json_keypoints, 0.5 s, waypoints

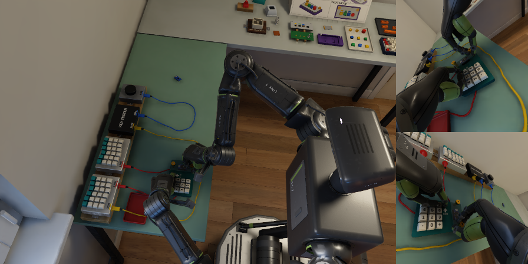R 423 -165 47, 2 -1 -100, 85 -52 2, 10, tips 27 33 123, 23 54 123, 6 62 124, -10 40 60, -21 40 54. L 498 -69 12, 0 -10 -99, -7 99 -10, 0, tips 33 -78 94, 29 -111 121, 6 -40 64, -10 -38 59, -22 -38 55. Base. Camera 380 390 1140, 3 -55 -84, -99 -12 4
{"right": {"points": [421.0, -164.2, 166.6, 410.6, -157.3, 46.3, 436.3, -173.2, 47.0], "thumb": [26.6, 32.9, 123.3], "index": [22.8, 54.3, 123.4], "middle": [6.1, 61.9, 124.5], "ring": [-10.1, 40.1, 59.8], "little": [-21.3, 39.6, 54.1]}, "left": {"points": [497.6, -56.4, 131.2, 497.4, -58.6, 10.8, 498.8, -78.4, 12.8], "thumb": [33.1, -78.1, 94.4], "index": [29.5, -111.1, 120.6], "middle": [5.7, -40.1, 64.4], "ring": [-10.1, -37.7, 58.6], "little": [-22.2, -37.8, 54.5]}, "base": [0.0, 0.0, 0.000]}

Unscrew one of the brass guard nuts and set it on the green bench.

{"right": {"points": [416.0, -174.2, 166.2, 409.3, -174.5, 46.0, 426.4, -163.7, 46.7], "thumb": [17.0, 46.9, 118.7], "index": [22.5, 52.4, 122.6], "middle": [6.1, 54.6, 121.7], "ring": [-10.1, 41.6, 56.9], "little": [-21.5, 41.1, 51.2]}, "left": {"points": [496.7, -59.3, 123.8, 496.4, -56.8, 3.4, 497.8, -76.7, 4.7], "thumb": [33.0, -78.9, 94.5], "index": [27.5, -97.6, 125.1], "ring": [-10.2, -37.6, 58.9], "little": [-22.0, -37.9, 54.4]}}
